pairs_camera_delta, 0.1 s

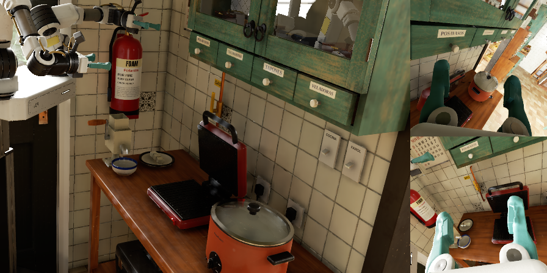R -327 -231 1512, 69 -11 72, 69 40 -60, 72. L -201 -417 1845, 89 31 -34, -40 14 -90, 72. Camera 959, 11 -93 -35

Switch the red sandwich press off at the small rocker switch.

R: position x=-2 y=+24 z=+9 | L: position x=-2 y=+24 z=+8 rotation rx=-0.1 ry=+0.0 rz=+0.0
